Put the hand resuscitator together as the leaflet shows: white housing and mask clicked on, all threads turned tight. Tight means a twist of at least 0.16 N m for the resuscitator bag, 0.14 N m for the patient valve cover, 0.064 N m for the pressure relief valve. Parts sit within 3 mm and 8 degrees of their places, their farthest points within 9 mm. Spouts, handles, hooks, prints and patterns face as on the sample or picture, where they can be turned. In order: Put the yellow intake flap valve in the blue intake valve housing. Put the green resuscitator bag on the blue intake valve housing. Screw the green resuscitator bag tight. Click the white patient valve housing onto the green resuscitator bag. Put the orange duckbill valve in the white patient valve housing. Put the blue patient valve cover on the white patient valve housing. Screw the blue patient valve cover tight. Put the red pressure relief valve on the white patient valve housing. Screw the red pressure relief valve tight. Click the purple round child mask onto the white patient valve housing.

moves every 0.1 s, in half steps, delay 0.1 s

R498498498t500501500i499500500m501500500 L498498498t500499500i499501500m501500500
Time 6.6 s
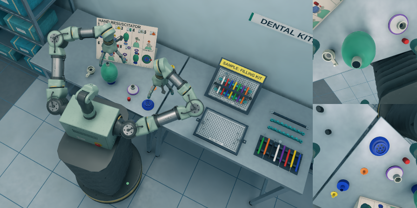C562 R518862463500600500405500531142t500418647i571541647m429541647e562828415 L443853513500600500595500469142t500582647i571459647m429459647e375807506

Rt500509500i492496500m508496500 L492496499500498500500t500491500i492505500m508505500
Rt500512500i490494500m510494500 L484492502500496500500t500488500i490506500m510506500
Rt500511500i491494500m509494500 L464486506500490500500t500489500i490505500m510506500
R496496498t500508499i491495499m509495499 L445478510500484500500t500496501i493504502m507504502
Rt500506500i491495500m509495500 L421470515500478500500t500479502i470517501m529517501
Rt500505500i491495500m509495500 L404464519500472500500t500501499i500500499m501500499
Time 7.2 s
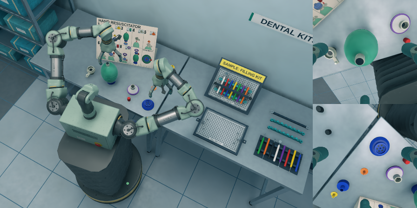C562 R518863463499600500405500531120t500432647i559534647m441534647e562828415 L440852514500600500596500472122t500569647i559466647m441466647e371807506

Rt500506500i490494500m510494500 L392460523500468500500t500503499i505497498m495497498
Rt500507500i490494500m510494500 L388456523500466500500t500509498
Rt500508500i490494500m510494500 L392458523500466500500
Rt500508500i490494500m510494500 L400460520500470500500
Rt500508500i490494500m510494500 L417468516500474500500
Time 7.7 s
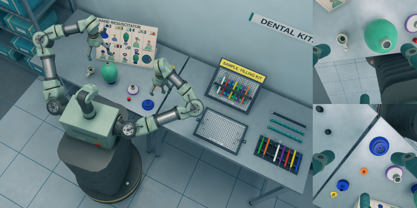C562 R517862463500600500405500531091t500442647i544526647m456526647e562828415 L421845518500600500600500492118t500568647i558467647m442467647e355804501

Rt500508500i490494500m510494500 L439476511500482500500
Rt500508500i489494500m511494500 L460484507500488500500
Rt500511500i489494500m511494500
Rt500512500i489494500m511494500
Rt500512500i490494500m510494500
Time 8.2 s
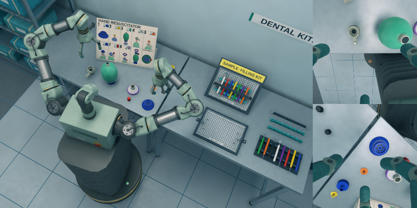C562 R517862463500600500405500531059t500455647i529517647m471517647e562828415 L409841521501600500600499505119t500568647i558466647m442466647e346803497

Rt500512500i495497500m505497500
Rt500513500i496497500m504497500
Rt500507500i498499499m502499499
Rt500512495i482490491m518490491
Rt500504500i499500500m501500500
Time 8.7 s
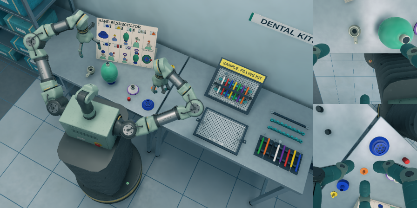C562 R518862463500600499405500531032t500474647i520511647m480511647e562828415 L409841521500600500600500505119t500568647i558466647m442466647e346803497

R498496496t500509497i490494496m510494496 L498496496
Rt500517493i484490489m516490489
Rt500498501i506503502m494503502
hold
hold
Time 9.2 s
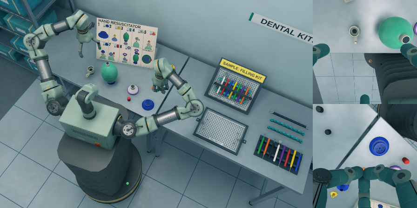C562 R517862463500600499405500531001t500488642i507502640m493502640e562828415 L409840521500600500600500505119t500568647i558466647m442466647e346803497

Rt500496502
hold
B500500501
B498499508
B496498520
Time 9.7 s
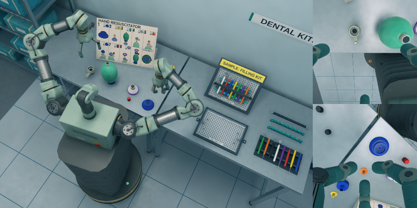C562 R517862463500600500405500531027t500478647i519510646m481510646e562828415 L409840521500600500600500505119t500568647i558466647m442466647e346803497

B493496534
L495496494 B490495546
R496496496 B487493558
B485492567
B484491574
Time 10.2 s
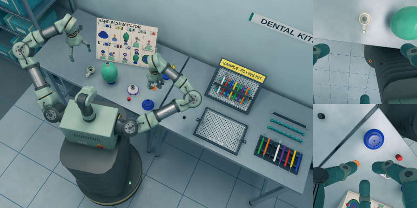C562 R508862471500600499401500517027t500478647i519510646m481510646e560828428 L392840512500600500598500520119t500568647i558466647m442466647e335802482

B483491578
B483490581
B483490580
B483490577
B484492571
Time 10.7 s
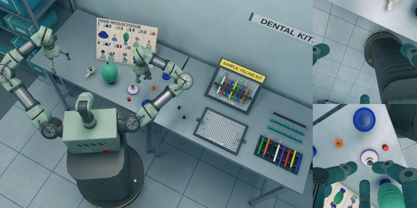C562 R488862482500600499401500489027t500478647i519510646m481510646e550828455 L365840490500600500589500546119t500568647i558466647m442466647e319803446

B486493564
B489494554
B491495542
B494497528
B497498514
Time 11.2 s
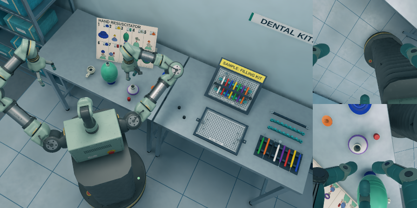C562 R472862487500600499405500470027t500478647i519510646m481510646e537828474 L351840470500600500578499563119t500568647i558466647m442466647e314803416

hold
hold
hold
hold
hold
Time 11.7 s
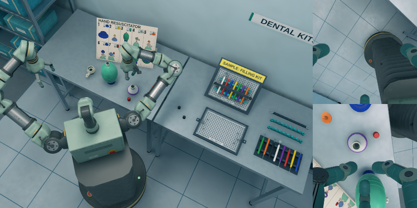C562 R472862487500600499405500468027t500478647i519510646m481510646e536828476 L350840469500600500577500564119t500568647i558466647m442466647e314803412

R508502503500504500500
R517508512500508500500
R537522528500518500500
R557532542500528500500
R579544557500538500500
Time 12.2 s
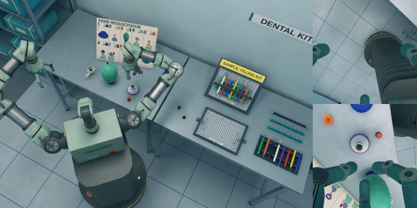C562 R474864490500600499404500473027t500478647i519510646m481510646e538829475 L350840469500600500577500564119t500568647i558466647m442466647e314802412

R592552568500544500500
R601558575502548500500
R606560578502550498500
R606560578502550498500
R606560578502550498500
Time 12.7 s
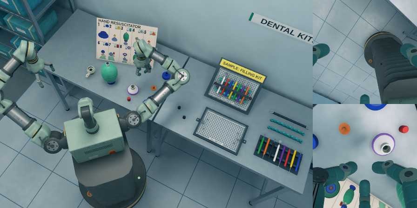C562 R492875503499600499400499503027t500478647i519510646m481510646e547838468 L350840469500600500577500564119t500568647i558466647m442466647e314803412

R606558578502550498500
R606558578502550498500
R606558578502550498500
R606560578502550498500
R606560578502550500500
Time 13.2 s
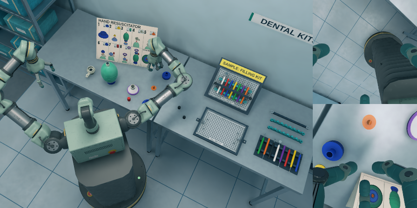C562 R512886519500600499406500535027t500478647i519511646m481511646e552844464 L350840469500600500577500564119t500568647i558466647m442466647e314803412

R606560578502550500500
R606558578502552500500
R603558577502550498500
R597554571502548498500
R586548565502542498500
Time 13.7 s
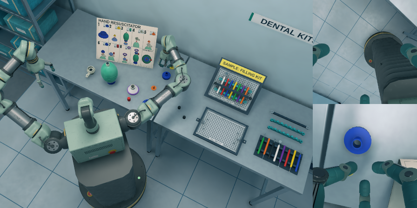C562 R533898535500600499423500564027t500478647i519511646m481511646e551849467 L350840469500600500577500564119t500568647i558466647m442466647e314803412

R566536549502532498500
R546524533502522500500
R524512517502512500500
hold
R502498502
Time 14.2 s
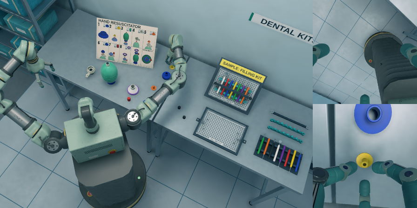C562 R544905543500600500436500577027t500478647i519511646m481511646e546851473 L350840469500600500577500564119t500568647i558466647m442466647e313803412

hold
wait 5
R498494498
hold
hold
hold
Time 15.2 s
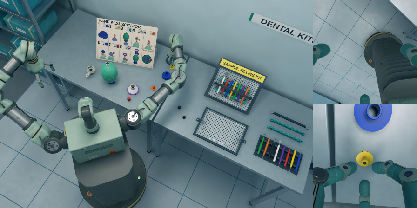C562 R544905544500600500436500577027t500478647i519511646m481511646e545851473 L350840469500600500577500564119t500568647i558466647m442466647e314803412

R498504496
R498514496
R498528498
R500540498
R498542498
R498538498
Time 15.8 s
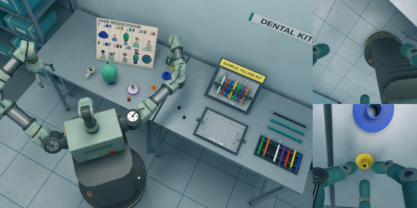C562 R544909544500600500436500577027t500478647i519511646m481511646e545853473 L350840469500600500577500564119t500568647i558466647m442466647e314803412

R498528498
R500518496
hold
hold
hold
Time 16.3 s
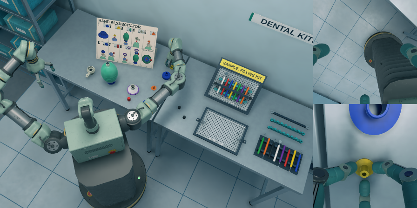C562 R544915544500600500436500577027t500478647i519511646m481511646e545855473 L350840469500600500577500564119t500568647i558466647m442466647e314803412

hold
Rt500504500i497499500m503499500
Rt500505500i496498500m504498500
Rt500505500
Rt500505500i496498500m504498500
Rt500505500i496498500m504498500
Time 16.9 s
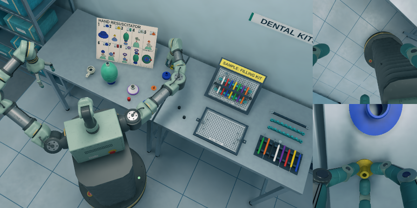C562 R544915544500600500436500577020t500482647i516509646m484509646e545856473 L350840469500600500577500564119t500568647i558466647m442466647e313803412

Rt500505500i496498500m504498500
Rt500505500i496498500m504498500
Rt500505500i496498500m504497500
Rt500504498i495497498m505497498
Rt500511493i485491490m515491490
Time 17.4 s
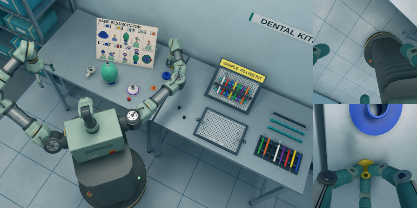C562 R544915544500600500436500577010t500488647i512507647m488507647e545855473 L350840469500600500577500564119t500568647i558466647m442466647e314803412

Rt500518488i477486482m524486482
Rt500520487i475486480m525485480
Ri476487482m524486481
R498492498
R498486496i477488483
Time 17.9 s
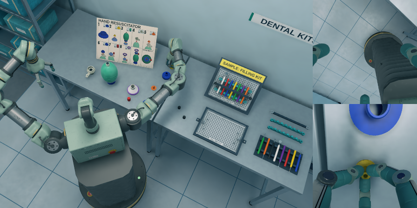C562 R544915544500600500436500577007t500490646i510505645m489506646e545856473 L350840469500600500577500564119t500568647i558466647m442466647e314803412

R493474495500498500500
R485462492500492498500
R464452484500476498500e502474498
R438448473500460498500
R409454460500440500500
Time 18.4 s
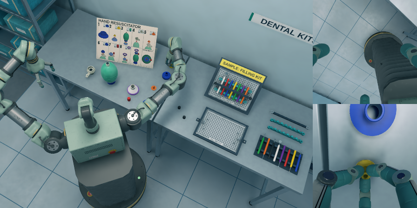C562 R542911543500600500434500575007t500490645i510505645m489507646e546854473 L350840469500600500577500564119t500568647i558466647m442466647e313802412

R387464449500426500500
R373474442500416500500
R364480439498410500500
R360482440498408500500t500518489i476489483m525485481
R358484440498406500500
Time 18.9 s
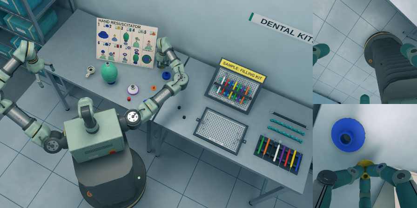C562 R522904535501600500407501537007t500490645i510505645m489507646e549850469 L350840469500600500577500564119t500568647i558466647m442466647e313802412

R358484440500408500500
R358484438500408500500t500515491i481490486m519489485
R360484438500408502500e460482537
R360486438498408502500t500497503i503502504m497501504
R371488442498414500500t500499503i502501504m498500504
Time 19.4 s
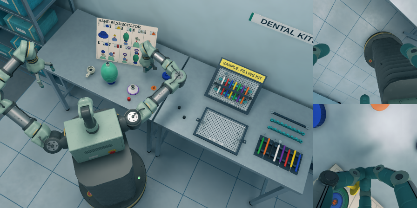C562 R495902524501600501403501477000t500494643i506503643m495504643e544848474 L350840469500600500577500564119t500568647i558466647m442466647e313802412

R383490449498422500500i501501503m499500502
R409492460500440500500t500504501i497499501m503498501
R436496471500458500500t500504500i496498500m504497500
R464496482500476502500t500504498i495497498m505497498
Rt500506497i494496497m506496496
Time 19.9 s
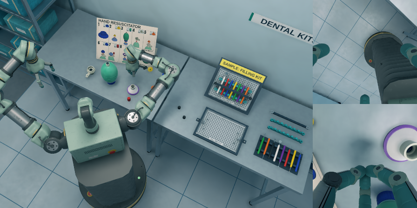C562 R474901515501600500425501434000t500493648i507505647m493505648e536845481 L350840469500600500577500564119t500568647i558466647m442466647e314802412

Ri494496496m506496496
Ri494496497
Rm506496497
hold
hold
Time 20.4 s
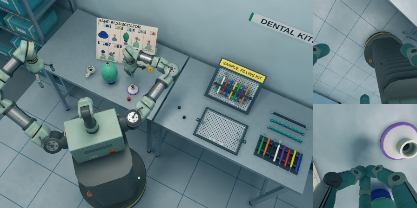C562 R472900514500600500428500430000t500493647i507504647m493504647e535845481 L350840469500600500577500564119t500568647i558466647m442466647e314802412

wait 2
R510496501i495497497m505497497
R523494505t500499498i500500498m500500498
R548492517t500490499i508505499m492504499
R571488526t500485499i512507499m488507499
R597486535t500487500
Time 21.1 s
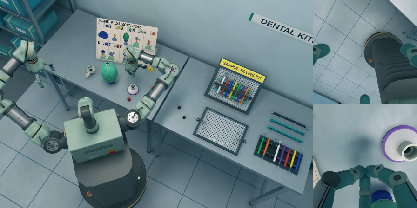C562 R475900515500600500428500430002t500491646i508505646m492505646e536845480 L350840469500600500577500564119t500568647i558466647m442466647e314802412

R613482541
R624482544
R628480546
R630482545
R630482545
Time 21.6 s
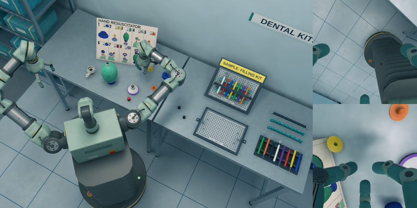C562 R495898523499600500428500430028t500478646i519511646m481511646e545845473 L350840469500600500577500564119t500568647i558466647m442466647e314802412

R630482545
R630480545
R630480545
R628480546
R620482543
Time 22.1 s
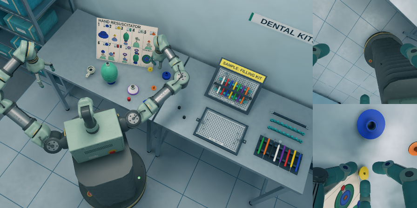C562 R520895533499600500428499430028t500478646i519511646m481511646e549844468 L350840469500600500577500564119t500568647i558466647m442466647e314802412

R607484538
R582486529
R557488520
R533492508
hold
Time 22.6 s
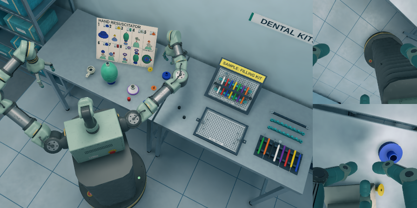C562 R540892540499600500428499430028t500478646i519511646m481511646e547843470 L350840469500600500577500564119t500568647i558466647m442466647e313802412

hold
hold
hold
R488498497t500495500i504502500m496502500
R473500497500498498500t500492500i508504500m492504500
R445506496500496498500
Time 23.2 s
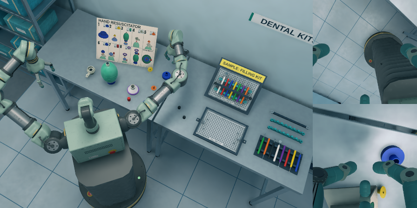C562 R541892541500600500428500430032t500475646i520512646m480512646e546842471 L350840469500600500577500564119t500568647i558466647m442466647e313802412

R419514495500494498500
R393526494500492500500
R378534494500490500500t500499500
R377538494500488500500e473508527
R386538493500490500500e471510529
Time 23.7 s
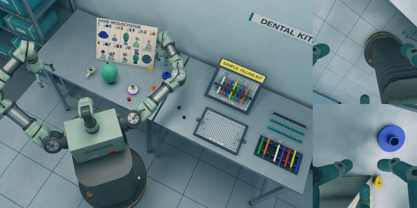C562 R525897541501600500432501427045t500470646i527515646m473515646e545844472 L350840469500600500577500564119t500568647i558466647m442466647e313802412

R411532494500492500500
R439524493
R465514494500496502500
R481504496500498502500
hold
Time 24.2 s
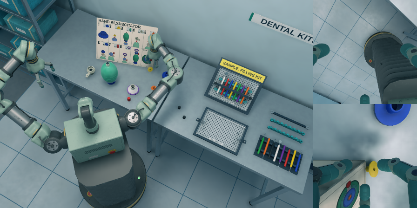C562 R511902540501600500435500424045t500469646i527515646m473515646e541846476 L350840469500600500577500564119t500568647i558466647m442466647e313802412

hold
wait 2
R502510496
R502522496
R502534496
R502540496
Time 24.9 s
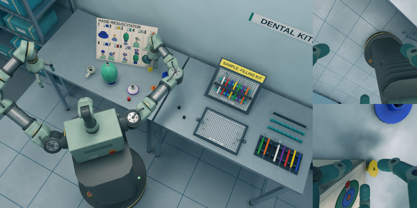C562 R510904540500600500435500424045t500469646i527515646m473515646e541846476 L350840469500600500577500564119t500568647i558466647m442466647e313802412

R502540496
R501536492
R501522488
R500510482
R501496478
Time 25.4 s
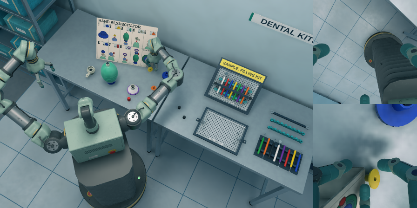C562 R511912539500600500435500424045t500469646i527515646m473515646e542850476 L350840469500600500577500564119t500568647i558466647m442466647e313802412

R503488473
R505486471
R505486471
R505490471
R506492469
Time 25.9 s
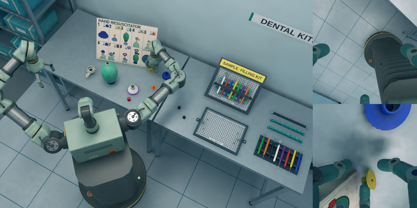C562 R511911535500600500435500424045t500469646i527515646m473515646e545850473 L350840469500600500577500564119t500568647i558466647m442466647e313802412

R506494469
R506498469
R505500471
R503498473
R502482480
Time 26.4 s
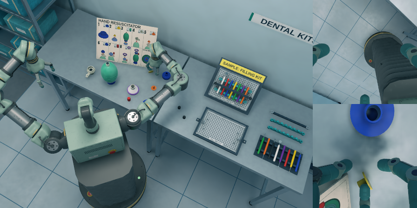C562 R513910530500600500435500424045t500469646i527515646m473515646e549850469 L350840469500600500577500564119t500568647i558466647m442466647e313802412

R500464486
R499450492
R499448494
R500462496
R500476498
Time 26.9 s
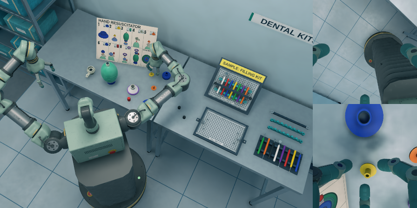C562 R513905527500600500435500424045t500469646i527515646m473515646e550849467 L350840469500600500577500564119t500568647i558466647m442466647e313802412

hold
hold
hold
R491498495500508500500t500504500i497498500m503499500
R483502494500514500500i496498500m504498500
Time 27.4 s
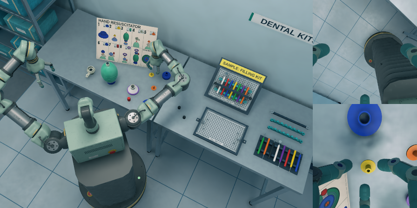C562 R513902528500600500435500424045t500469646i527515646m474515646e550848467 L350840469500600500577500564119t500568647i558466647m442466647e313802412

R471506493500526500500t500505500
R465510494500534500500t500504500i496498500m504498500
R465508494500536502500t500504500i496498500m504498500
R469508494500532502500t500503500
Rt500503499i497498499m503498499
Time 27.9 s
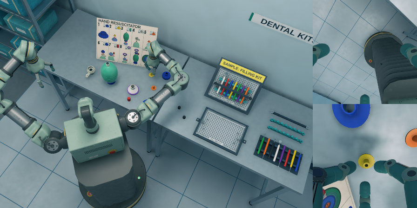C562 R508904527500600500423500437032t500477646i521512646m479512646e549849469 L350840469500600500577500564119t500568647i558466647m442466647e313802412

Rt500510496i488493495m512493495
Rt500503499i496498499m504498499
R498496498t500508497i490494495m510494495
R498496498t500495503i506503503m494503503
Ri506503503m494503503
